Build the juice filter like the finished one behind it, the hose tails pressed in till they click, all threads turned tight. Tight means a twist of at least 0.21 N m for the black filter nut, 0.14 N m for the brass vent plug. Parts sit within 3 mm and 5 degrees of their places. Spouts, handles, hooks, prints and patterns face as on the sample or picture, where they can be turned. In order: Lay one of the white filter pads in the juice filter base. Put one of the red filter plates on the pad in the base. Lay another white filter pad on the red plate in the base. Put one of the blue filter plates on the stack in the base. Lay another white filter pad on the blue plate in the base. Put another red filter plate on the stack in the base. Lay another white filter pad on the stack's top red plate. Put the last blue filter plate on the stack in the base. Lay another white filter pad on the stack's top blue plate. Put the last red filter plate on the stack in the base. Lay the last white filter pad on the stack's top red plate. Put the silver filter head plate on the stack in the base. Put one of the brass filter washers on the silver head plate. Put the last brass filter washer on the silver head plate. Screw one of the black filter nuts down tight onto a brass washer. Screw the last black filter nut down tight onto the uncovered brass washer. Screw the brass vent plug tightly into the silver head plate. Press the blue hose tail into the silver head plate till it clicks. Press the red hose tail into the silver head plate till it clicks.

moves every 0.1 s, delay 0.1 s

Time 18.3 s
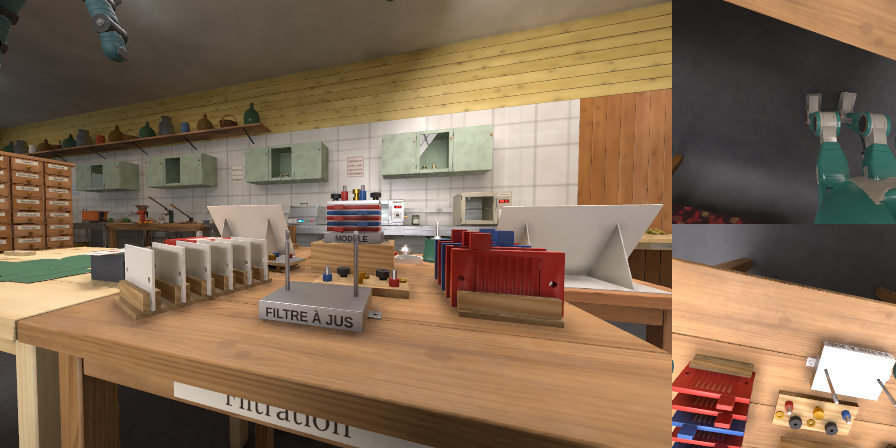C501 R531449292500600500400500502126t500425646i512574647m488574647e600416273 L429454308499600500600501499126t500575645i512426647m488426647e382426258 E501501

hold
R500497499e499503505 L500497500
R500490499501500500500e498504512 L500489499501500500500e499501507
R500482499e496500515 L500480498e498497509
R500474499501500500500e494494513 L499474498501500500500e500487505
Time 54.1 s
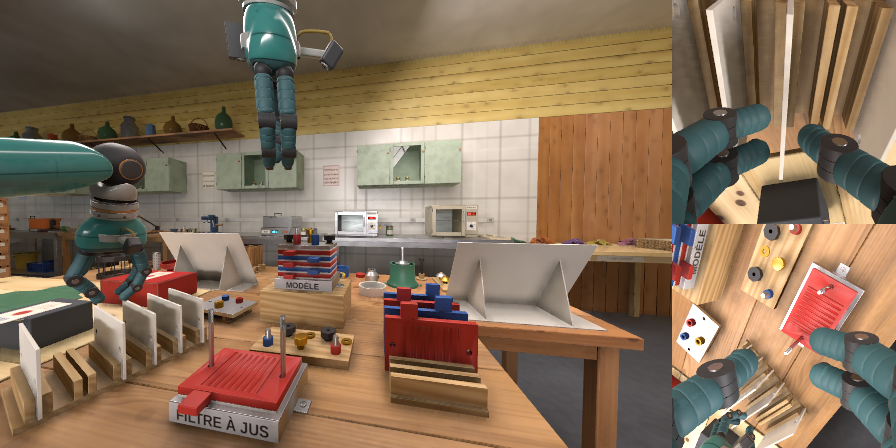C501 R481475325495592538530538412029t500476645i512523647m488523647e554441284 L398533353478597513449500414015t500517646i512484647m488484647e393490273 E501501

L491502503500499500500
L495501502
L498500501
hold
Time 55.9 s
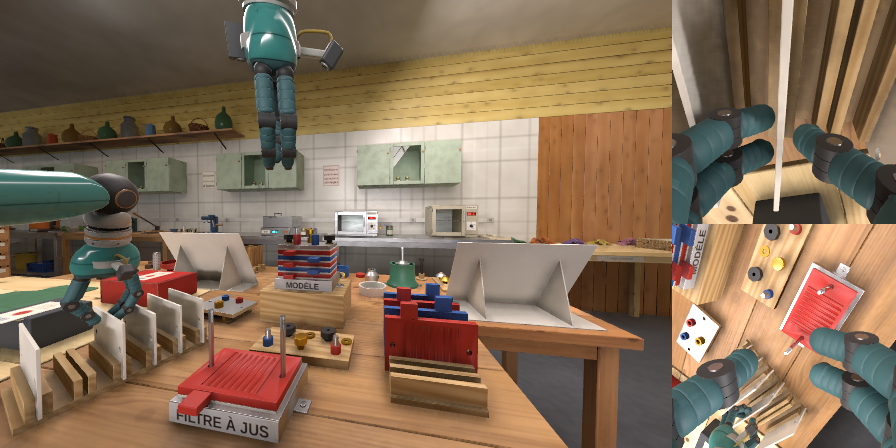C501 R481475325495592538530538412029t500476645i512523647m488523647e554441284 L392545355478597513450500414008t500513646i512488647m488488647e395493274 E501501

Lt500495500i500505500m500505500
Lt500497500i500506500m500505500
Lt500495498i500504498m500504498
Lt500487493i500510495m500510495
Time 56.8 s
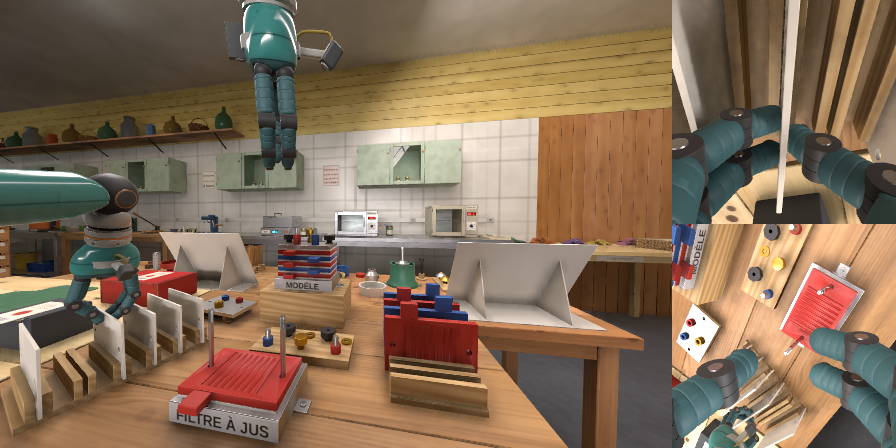C501 R481475325495592538530538412029t500476645i512523647m488523647e554441284 L392545355478597513450500414000t500508645i512493646m488493646e395493274 E501501

L500479500
L500475499
L500477499
L500483500
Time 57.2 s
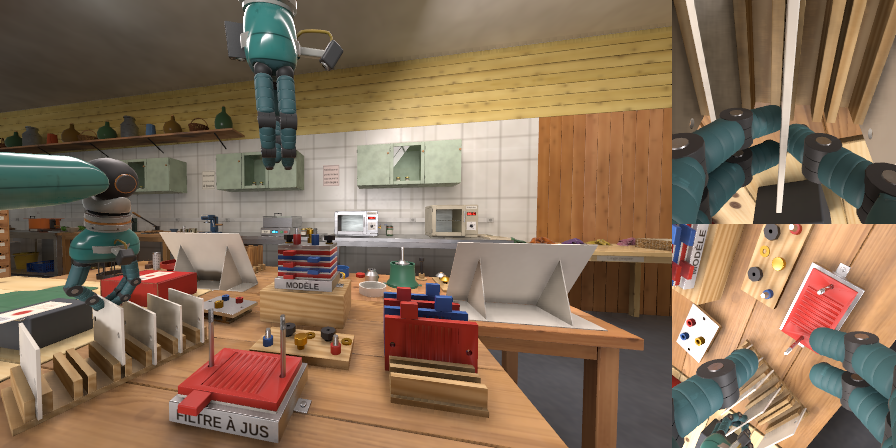C501 R481475325495592538530538412029t500476645i512523647m488523647e554441284 L392537355478597513450500414000t500508645i512493646m488493646e395490274 E501501

L500491500
L500497500
hold
hold
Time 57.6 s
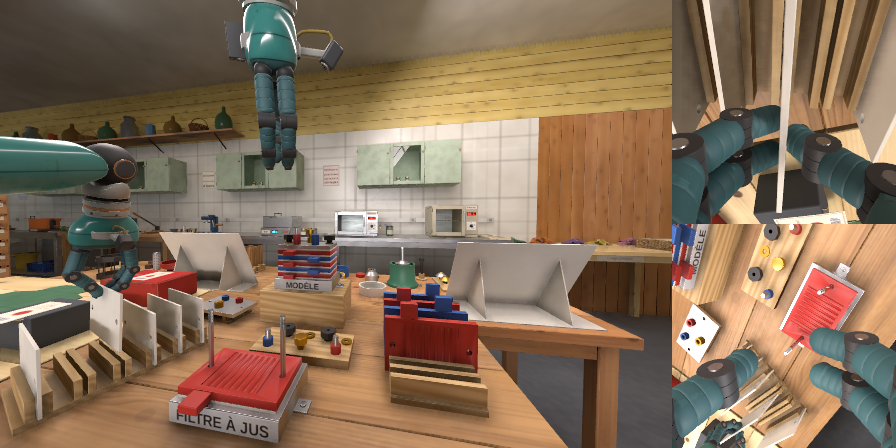C501 R481475325495592538530538412029t500476645i512523647m488523647e554441284 L392533355478597513450500413000t500508645i512493646m488492646e394488275 E501501

L503493500502501501500
L507484499506501503500
L511472498510501504500
R500500500 L516462496514502505500
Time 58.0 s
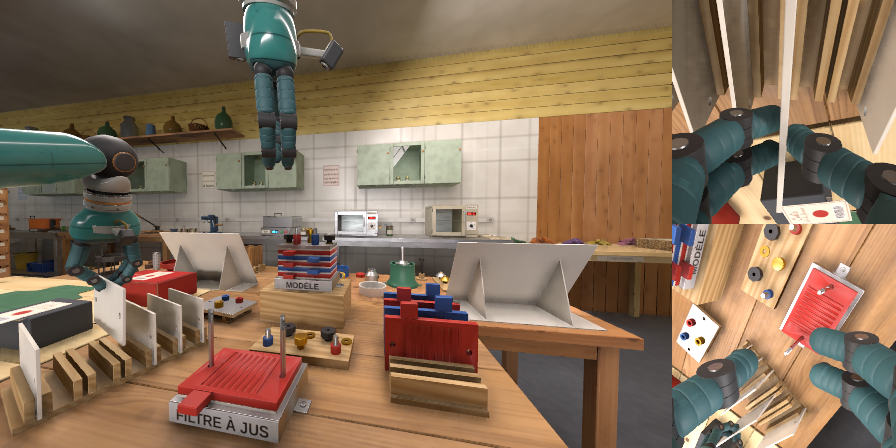C501 R481475325495592538530538412029t500476645i512523647m488523647e554441284 L394528355475595519449504414000t500508645i512493646m488492646e393487274 E501501

L521456495518502506500
L525456494521500506500
L529457493523499505500e488494489
L533461491525498504500
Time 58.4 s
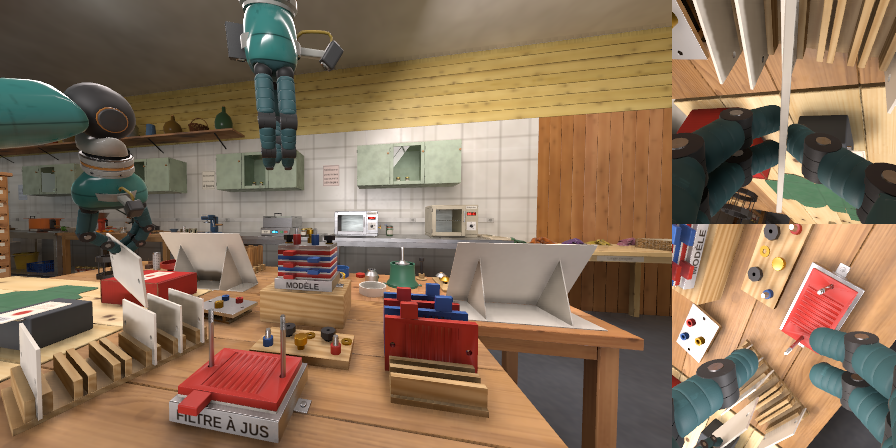C501 R481475325495592538530538412029t500476645i512523647m488523647e554441284 L403509354468583545447523419000t500508645i512493646m488492646e386486268 E501501

L537468488526497501500
L539475487527497499500
L541483486528496496500
L543492484528496493500
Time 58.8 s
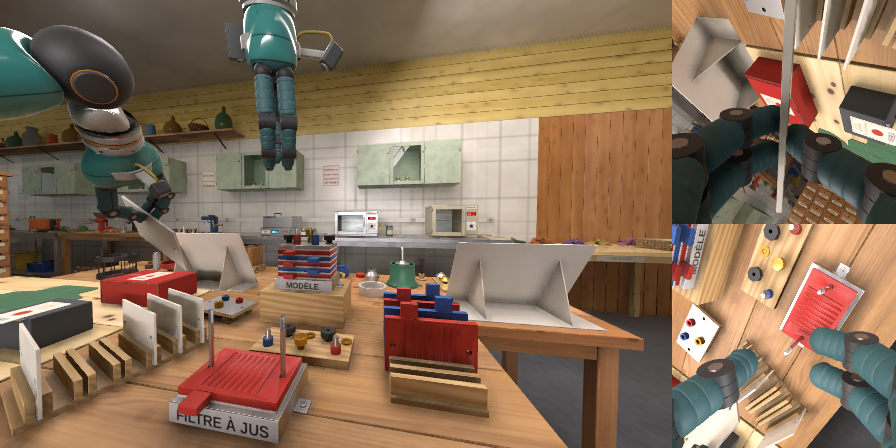C501 R481475325495592538530538412029t500476645i512523647m488523647e554441284 L418495350464559572450553431000t500508645i512493646m488492646e384486266 E501501

L544502483528497491500
L545511481528498489500
L544519480527500487500
L542526480525501486500e517542494
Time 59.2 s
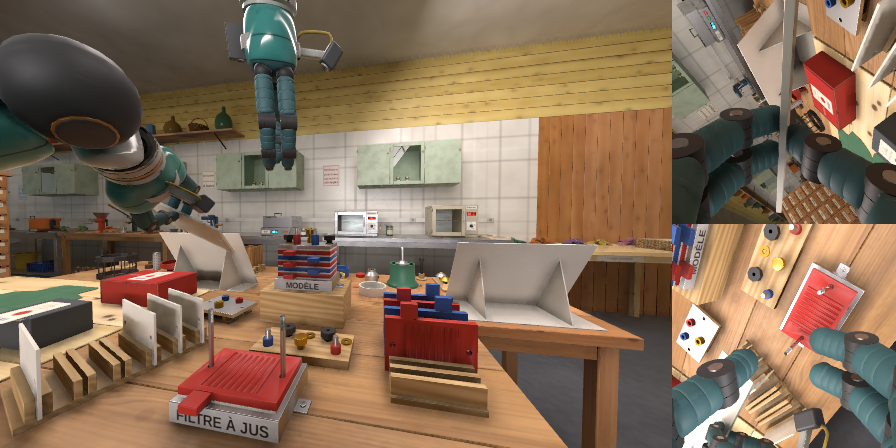C501 R481475325495592538530538412029t500476645i512523647m488523647e554441284 L437496343467531589462583458000t500508645i512493646m488492646e389499267 E501501

L538532481523503486500e515542489
L535536481521506486500e512542482
L531541481518508486500e508541477
L527541482516509487500e506535474
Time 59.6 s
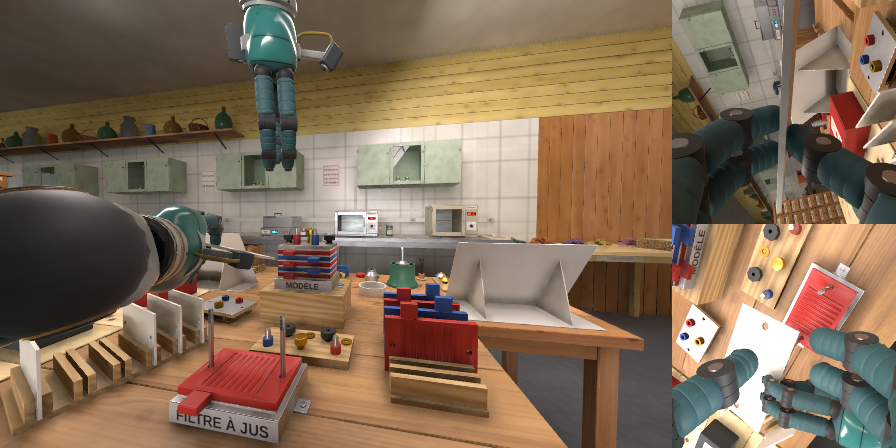C501 R481476325495592538530538412029t500476645i512523647m488523647e554441284 L454510334476506597480597489000t500507645i512493646m488492646e395517262 E501501

L524543483513510489500e503529474
L519539485511510490500e501521477
L513531490507508493500e500513483
L508520494504505496500e500507489
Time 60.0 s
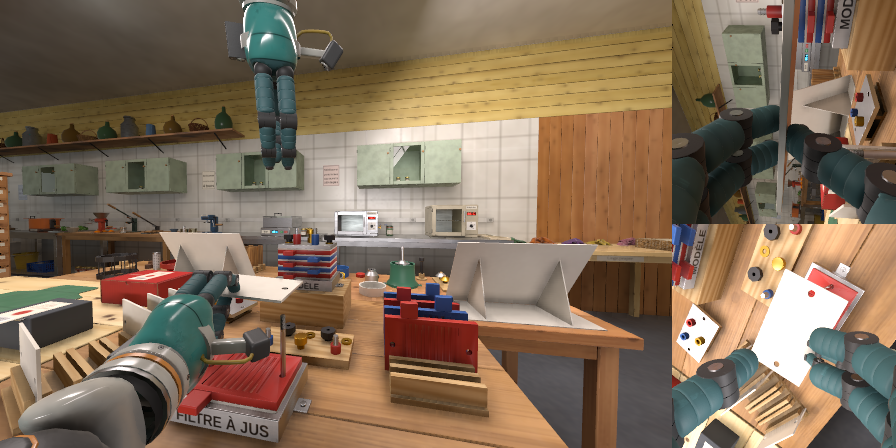C501 R481475325495592538530538412029t500476645i512523647m488523647e554441284 L463525328488492599495600507000t500507645i512493646m488492646e397530252 E501501

L503510497502503498500e500503495
L501504499
Lt500479489
hold
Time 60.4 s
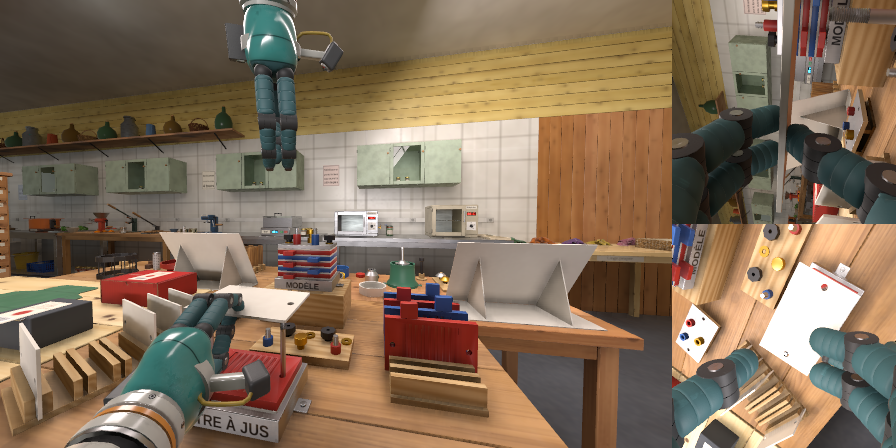C501 R481475325495592538530538412029t500476645i512523647m488523647e554441284 L465531326493489599499599511000t500507645i512493646m488492646e397532249 E501501

hold
hold
L495503503499499499500
L491506505498499499500
L491508504497499499500
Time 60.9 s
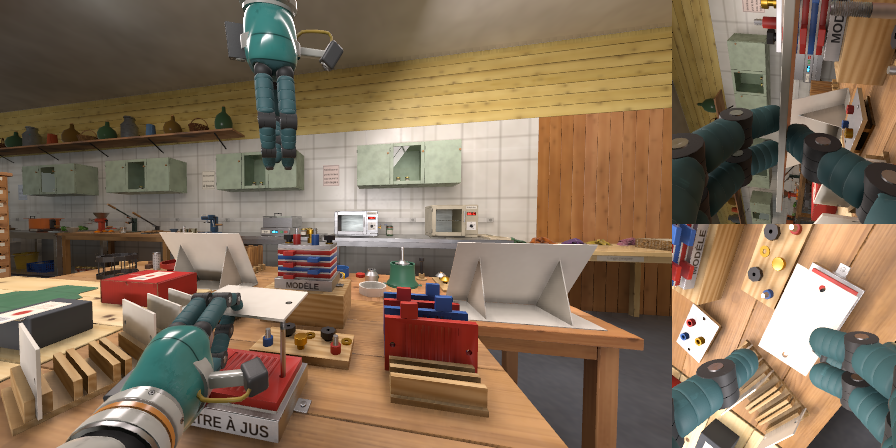C501 R481475325495592538530538412029t500476645i512523647m488523647e554441284 L464531327492490599500599510000t500508645i512493646m488492646e397532249 E501501

L494509503
L497506502
L499503501
hold
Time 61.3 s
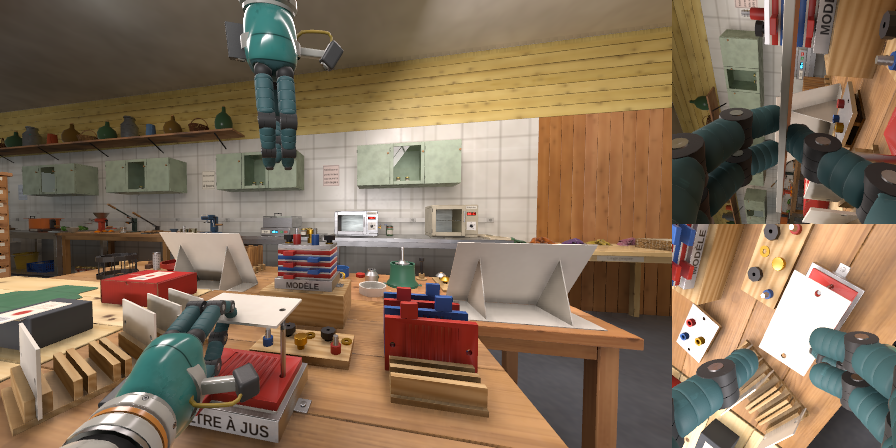C501 R481475325495592538530538412029t500476645i512523647m488523647e554441284 L462534328492492599500600508000t500508645i512493646m488492646e395531247 E501501

hold
hold
L500502500498500500500
L501504500497500500500
L500506499497500500500
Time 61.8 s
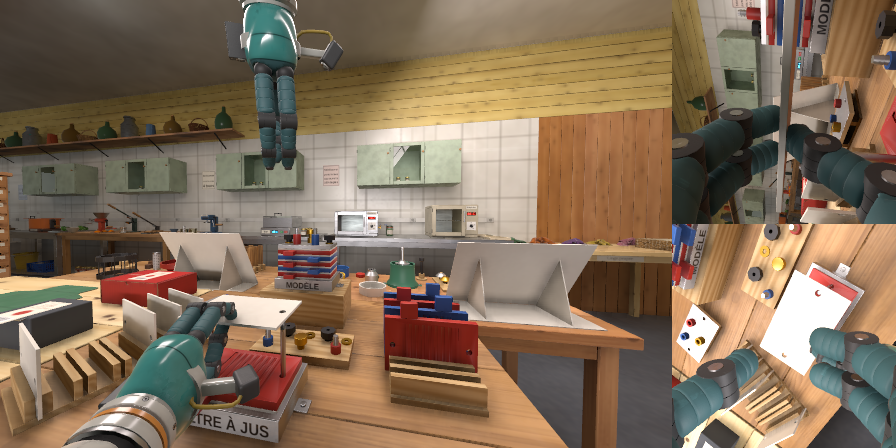C501 R481475325495592538530538412029t500476645i512523647m488523647e554441284 L462535328492494599500600506000t500508645i512493646m488492646e395532247 E501501

L500507499497500500500
L500504500
hold
hold
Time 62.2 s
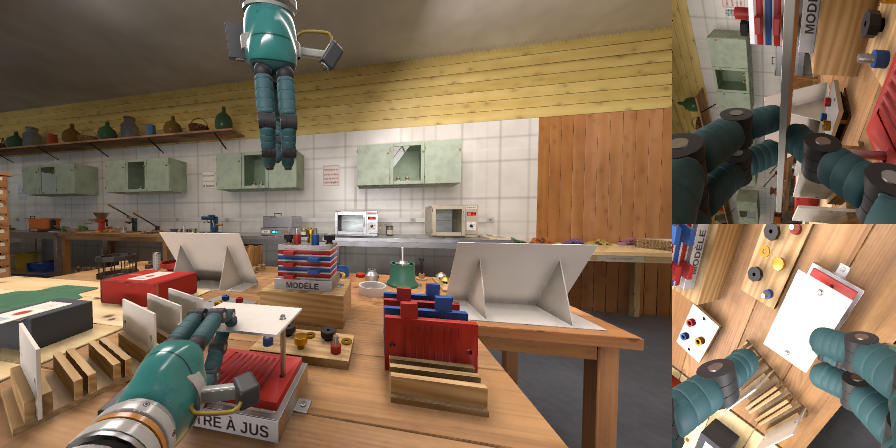C501 R481475325495592538530538412029t500476645i512523647m488523647e554441284 L462537327492497600500600503000t500508645i512493646m488492646e395532247 E501501

R506503503498501502500 L500506500498500501500
R513507507495501504500 L500512500496500501500e500499501
R524514512490502507500 L500520500494500501500
R532518515486502510500 L500523501493500501500
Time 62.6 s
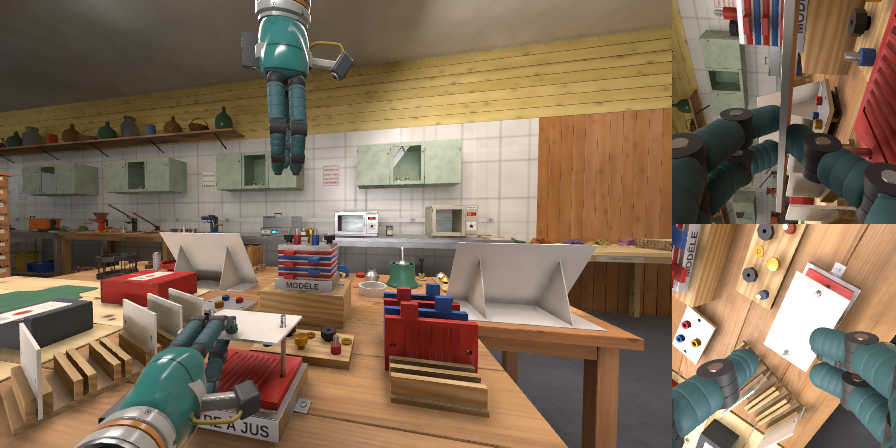C501 R485477327492594534527534410029t500476645i512523647m488523647e557443285 L462541327492500600499600500000t500508645i512493646m488492646e396532247 E501501

R538523518485502512500 L500523501493500502500
R541525518485503513500e539527503 L500518501495501501500
R542527518486503514500e539528500 L500514500496501501500
R542528517487503514500e538530498 L500510500496500501500t500484492i500514493m500514494
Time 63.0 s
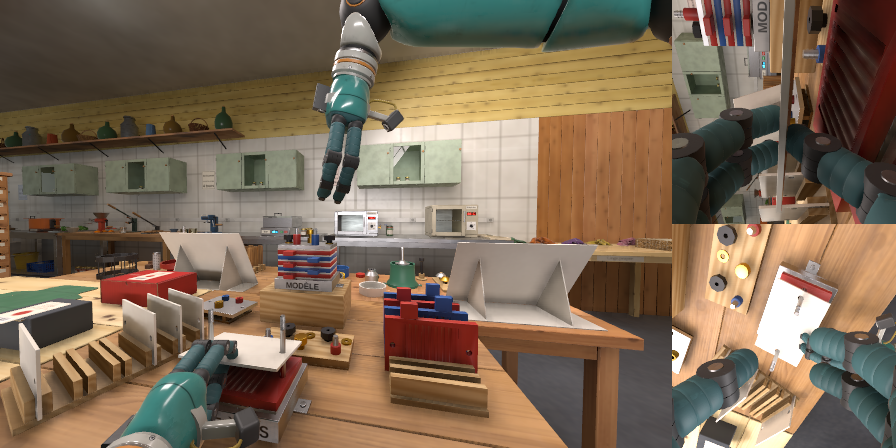C501 R500487334475596513519518403029t500476645i512523647m488523647e572454287 L462550328492509599497600491000t500508645i512493646m488492646e396533246 E501501

R542530516488503514500e535531496 Lt500494498i500505498m500505498
R542530515490504514500 Lt500501500i500499500m500499500
R541527514492505514500 L500497500t500502500i500498500m500498500
R541530514493505513500 L500498499t500503500i500497500m500497500
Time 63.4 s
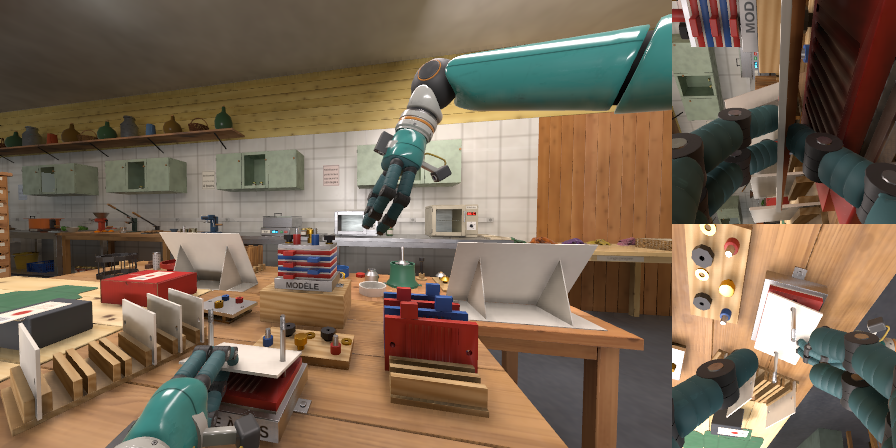C501 R518499341456590499511505401029t500476645i512523647m488523647e588467285 L462551328492512599497599488001t500509645i512491647m488491647e396533246 E501501

R541530514495506512500 L500500497t500504499i500496499m500496499
R541530514497507511500 L500503494t500506500i500495500m500495500
R541529513498507510500 L501505490m500497500
R540528513499507509500e518518488 L501504489m500498500e500502497
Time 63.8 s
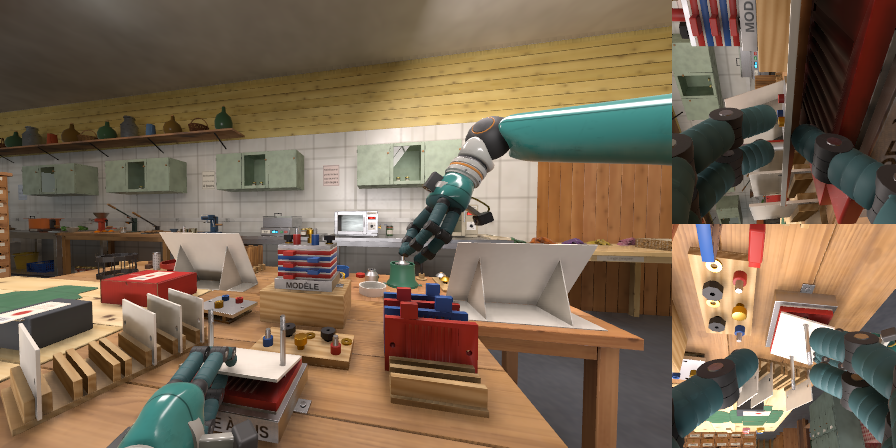C501 R535512347440580498501499400029t500476645i512523647m488523647e599479281 L462552326492512599496599488011t500514645i512487646m488486646e396534245 E501501

R541529513500508508500e517516488 L501503488e499501496
R540528513501509506500 L500501486e498502494
R538525512502509505500 L500500483e497503492
R534523511502509503500 L500498482e497503491
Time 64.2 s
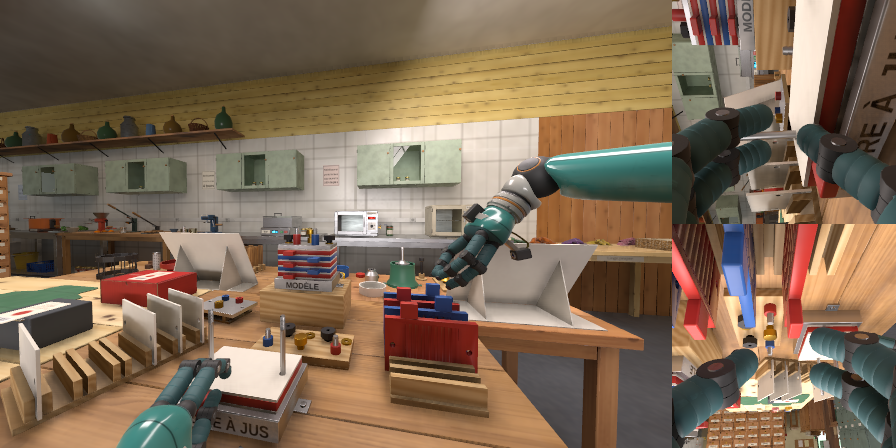C501 R552524353432573506489498401029t500476645i512523647m488523647e606486276 L462553320492512599497599488014t500516645i512485647m488485646e395534243 E501501

R526516509501507502500 L500498484e497502492
R516510506501504501500 L500499487
R507506503501502500500 L500499492
R503503501
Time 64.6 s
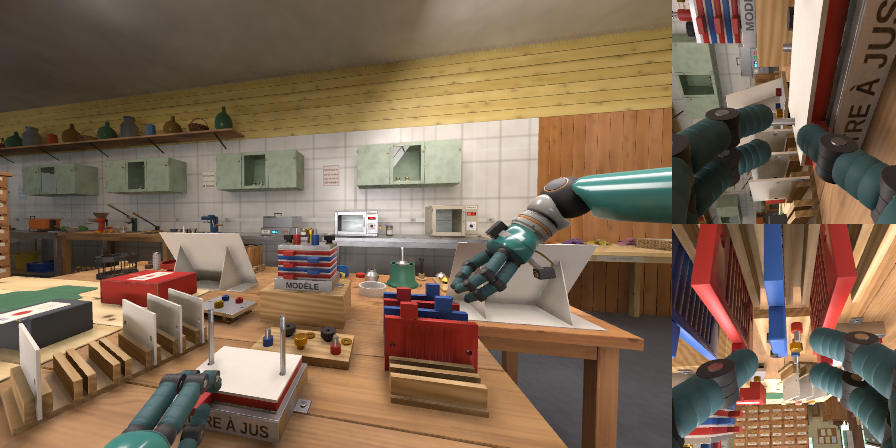C501 R562530356430571513481500402029t500476645i512523647m488523647e608490273 L462552314492512599497599488014t500516645i512485647m488485646e394535240 E501501

hold
hold
hold
R496504501t500503499i500497499m500497499 L502493502497500498500t500508500i500492500m500492500
R492508502t500513496i500489497m500489497 L505483505494501497500
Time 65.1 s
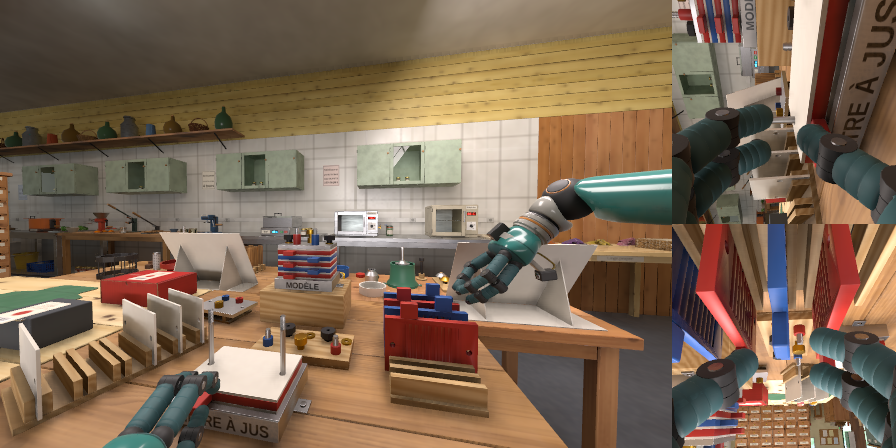C501 R562530356431571514481500402029t500476645i512523647m488523647e608490273 L462552313492512599497599488014t500516645i512485647m488485646e394536239 E501501

R488512503t500503499i500497499m500497499 L508470510489502495500i500493500e501489520
R487514504t500513496i500490497m500490497 L510460513485502493500e502483529
R487514503t500496502i500503501m500503501 L510456513483504493500e502477533
R490510502t500504499i500496499m500496499 L508457512482506494500
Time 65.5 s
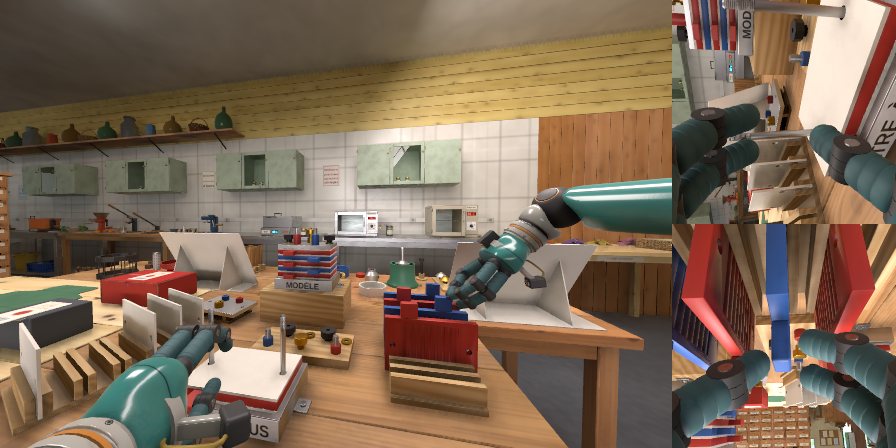C501 R558535357431571514481500402014t500484643i512516645m488516645e606493275 L465541317495527596504596473029t500524646i512478647m488478646e395531247 E501501

R494507501t500514494i500488496m500488496 L505460511482508495500
Rt500529484i500477490m500477490 L502461510482510496500
Rt500528483i500477489m500477489 L500463508482511496500
Rt500528483i500477489m500476489 L497466506483513496500
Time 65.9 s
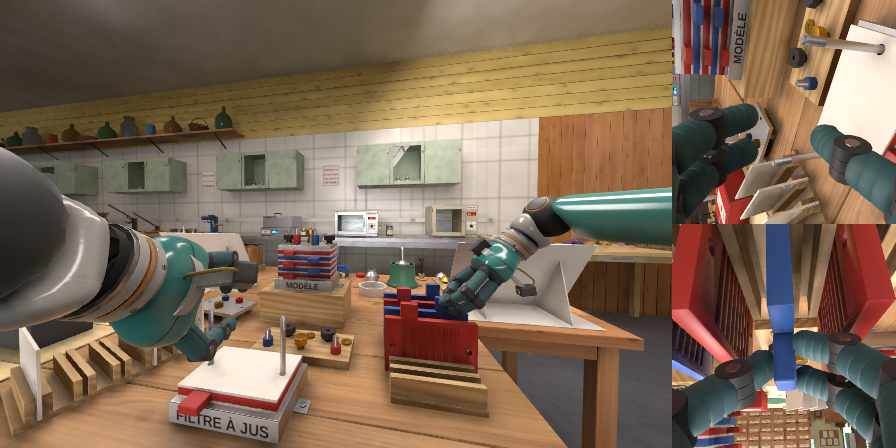C501 R555538358431571514481500402006t500489642i512512644m488512644e604494275 L468524323508551586507586449030t500524645i512477647m488477646e394519259 E501501

Ri500476489 L494468505483515496500
R500498500 L491469505483517495500
R500493500t500528482m500476488 L489471504483520494500
R500487500 L487473502484521493500
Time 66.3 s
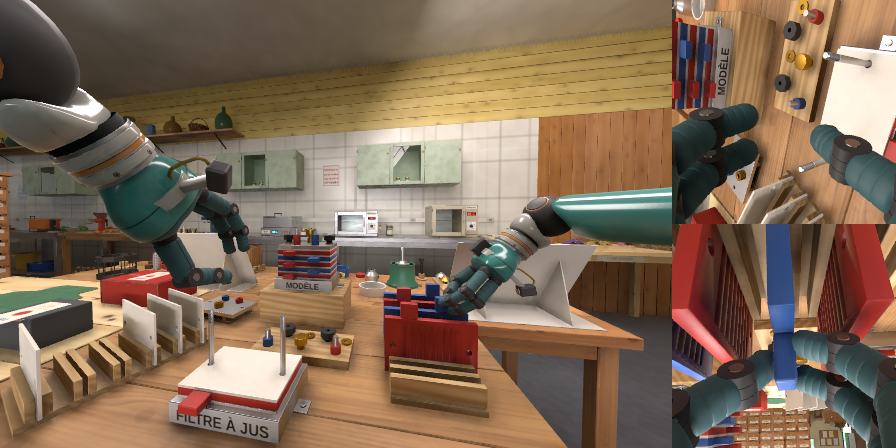C501 R555538358431571514481500402005t500489642i512512645m488512645e604494275 L466510325529568567498570429030t500524645i512477647m488477646e387504263 E501501

R500479500500500500500 L485476500486521492500
R500474501 L485481499489519492500
R500475501 L488487499492515493500
R500483500 L492493499494510496500
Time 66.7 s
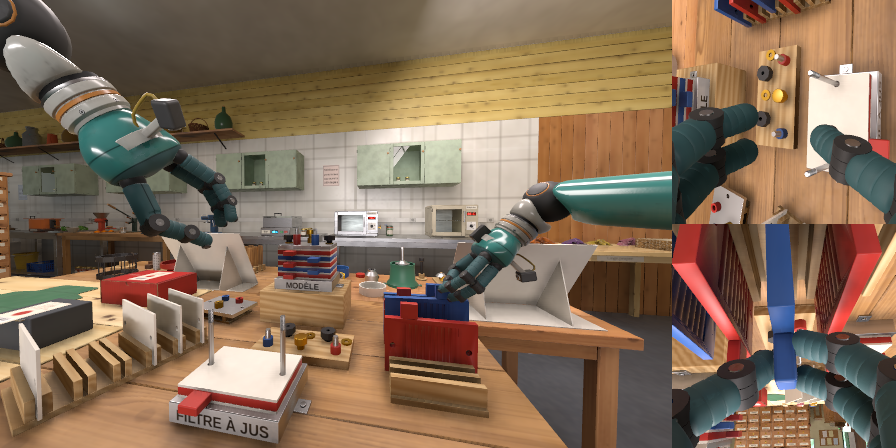C501 R555530358431571513481500402005t500489642i512512645m488512645e605490276 L460499325553575540482556419030t500524645i512477647m488477646e383497261 E501501

R500491500 L496497500497505498500
L499499500
hold
hold
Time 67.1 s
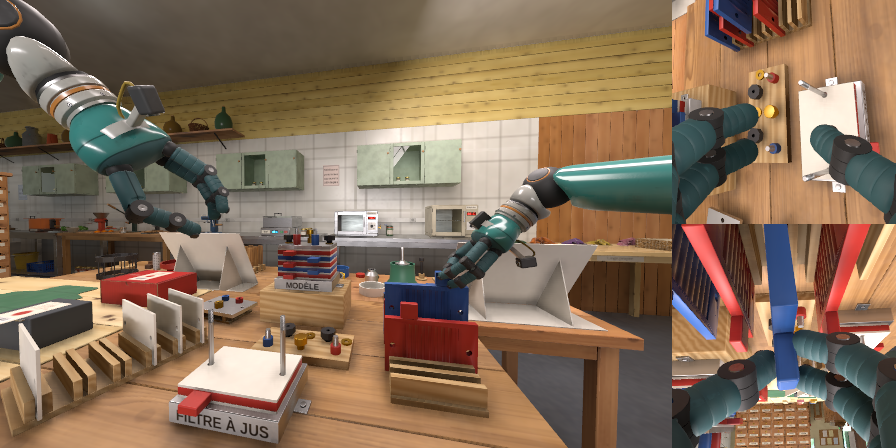C501 R555525358431571513481500402005t500490642i512512645m488512645e605488276 L458497325560574531477553418030t500524645i512477647m488477646e383497261 E501501

hold
hold
R495495499503501498500
R488488498506502496500t500527483i500476487m500475487
R479479496510502493500e515488492
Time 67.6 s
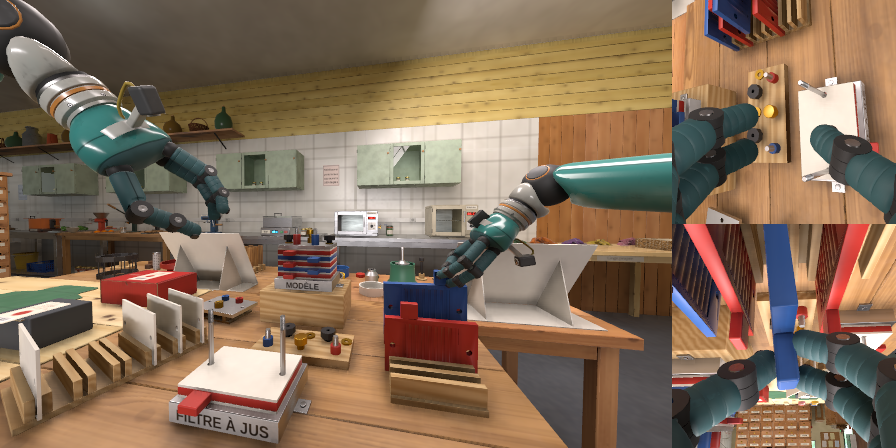C501 R553524358433572516480503402005t500490642i512512645m488512645e606488275 L458497325560574531477553418030t500524645i512477647m488477646e383497261 E501501

R471473494514502491500
R464470490518501490500
R461472485520500491500
R457476480523499492500
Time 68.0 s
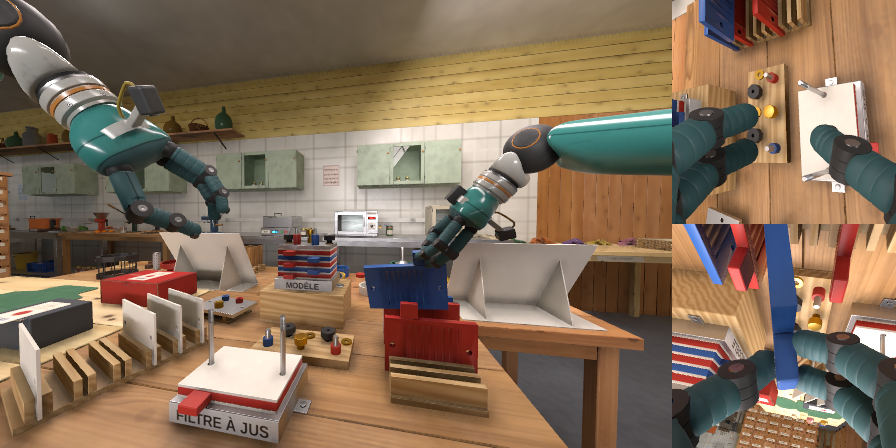C501 R541513355443575534480527406005t500489642i512512645m488512645e612483272 L458497325560574531477553418030t500524645i512477647m488477646e383497261 E501501

R455481476525498492500
R454488473525496493500
R454495472525494494500
R455503472525494495500
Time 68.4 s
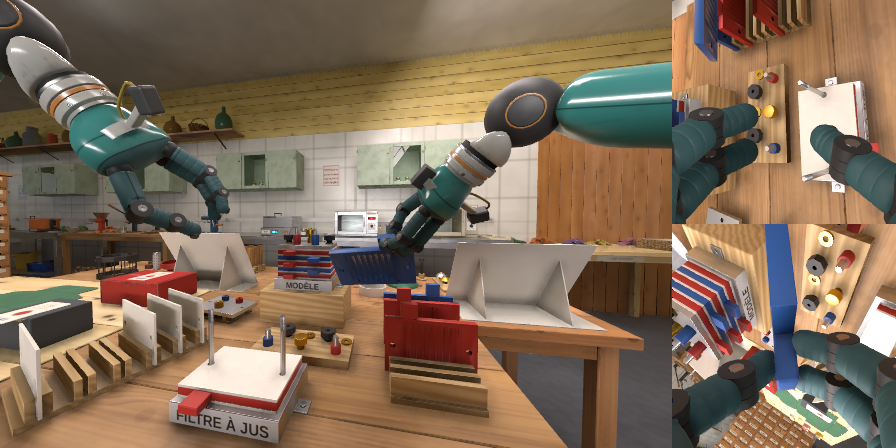C501 R522506345449564557488561421005t500489642i512512645m488512645e614479270 L458497325560574531477553418030t500524645i512477647m488477646e383497261 E501501

R456508473525495496500
R457513475524496496500
R458516477524496497500
R458520478524497498500
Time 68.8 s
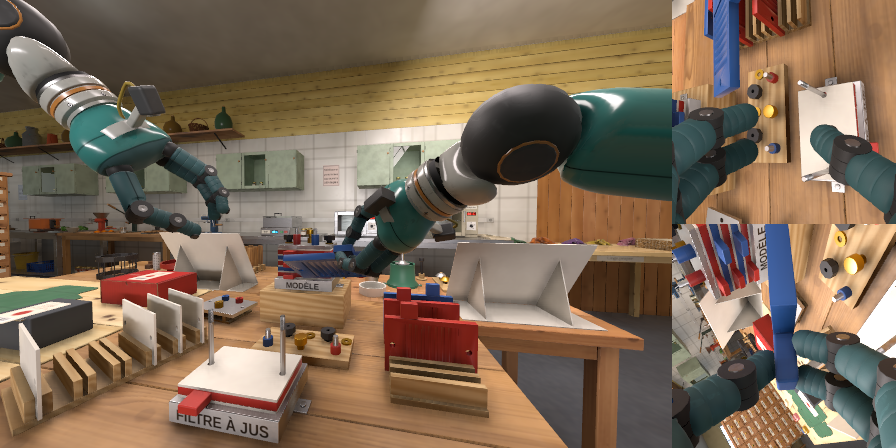C501 R503509334448544573497585447005t500489642i512512645m488512645e608490273 L458497325559574531477553418030t500524645i512477647m488477646e383497261 E501501

R459523479523498499500
R458525481523498500500
R459526483523498501500
R461526485521499501500
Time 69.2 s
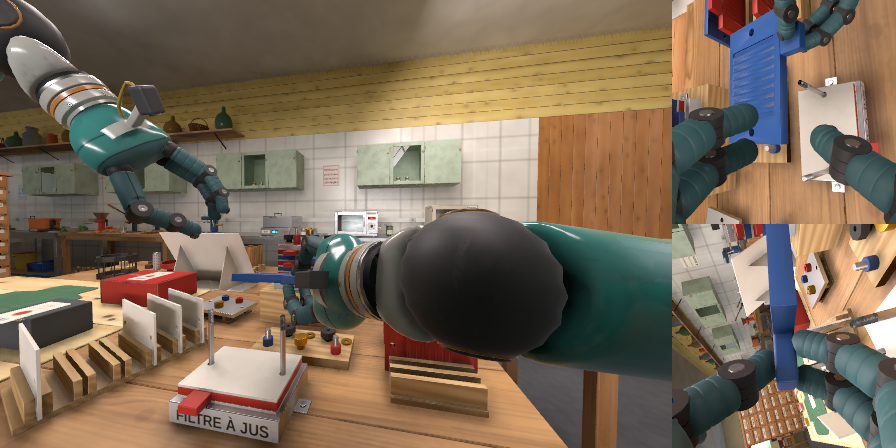C501 R485519325445519582499597477005t500489642i512512645m488512645e594512273 L458497325559574531477553418030t500524645i512477647m488477646e383497261 E501501

R464525487517500502500
R472519490512500502500
R482513493507500501500
R492506497
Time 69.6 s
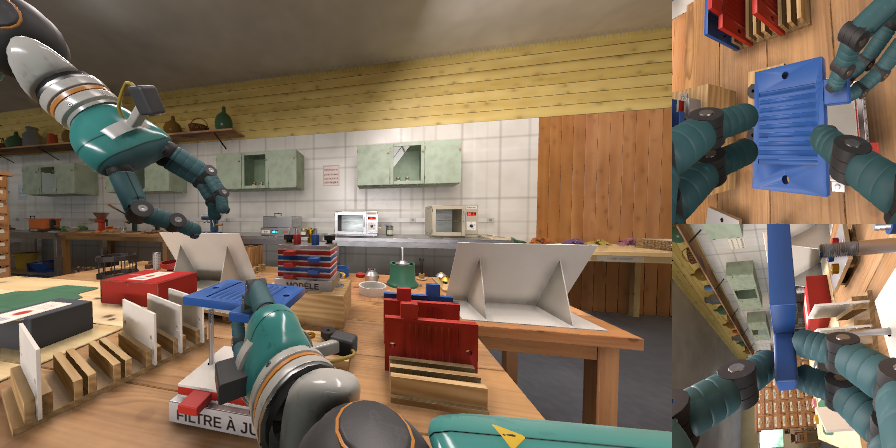C501 R472528320445500584497600498005t500489642i512512645m488512645e580529266 L458497325559574531477553418030t500524645i512477647m488477646e383497261 E501501

R498502500502500500500
hold
hold
Rt500527484i500475487
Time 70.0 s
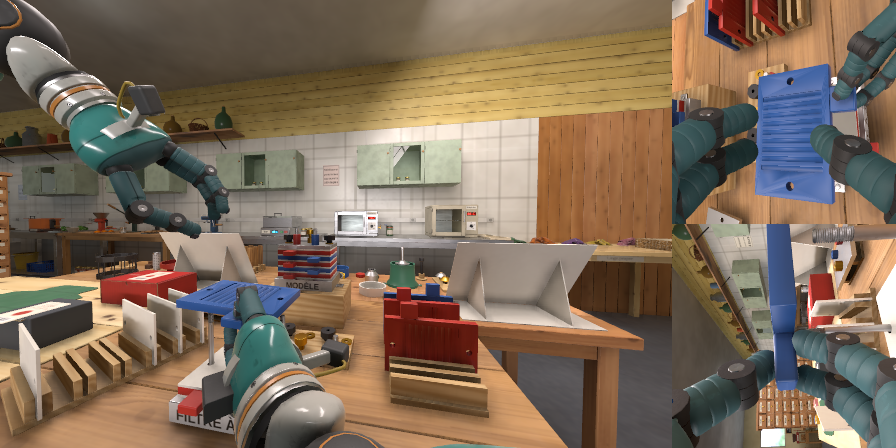C501 R470529320445498584497600500005t500489642i512512645m488512645e578531265 L458497325559574531477553418030t500524645i512477647m488477646e383497261 E501501

hold
hold
R501501499499499499500
R503502498498499498500
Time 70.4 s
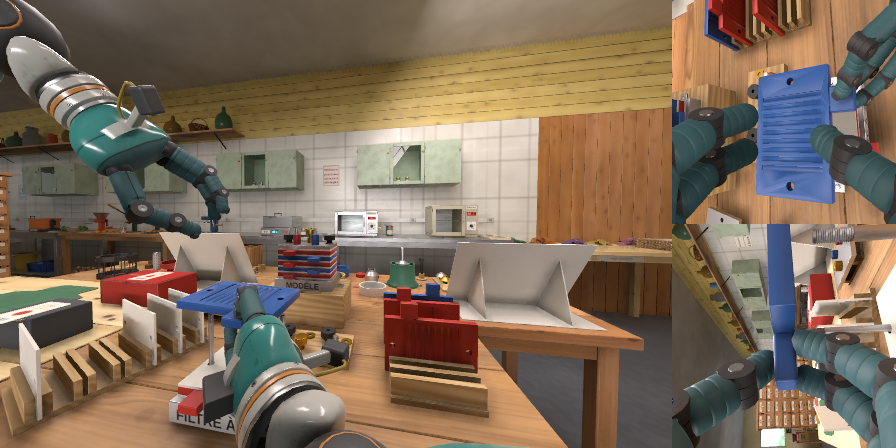C501 R470529320445498583497600500005t500489643i512512645m488512645e578531265 L458497325559574531477553418030t500524645i512477647m488477646e383497261 E501501

R503503498498499498500
R503504499498499498500
R502503500
R501501500
